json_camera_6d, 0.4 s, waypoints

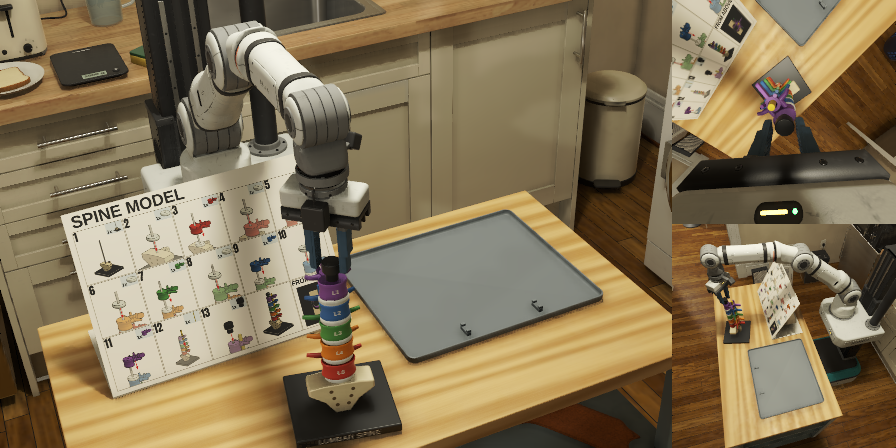R -8 50 1337, 7 83 55, 93 14 -33, 32. Base. Camera 1893, -6 -84 -54
{"arm": {"position": [-0.008, 0.050, 1.337], "rotation": [0.353, -0.539, 0.765, 0.933, 0.143, -0.330], "gripper": 0.032}, "base": [0.000, 0.000, 0.000]}

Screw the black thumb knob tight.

{"arm": {"position": [-0.008, 0.051, 1.338], "rotation": [-0.547, -0.432, 0.717, 0.834, -0.348, 0.427], "gripper": 0.032}, "base": [0.000, 0.000, 0.000]}
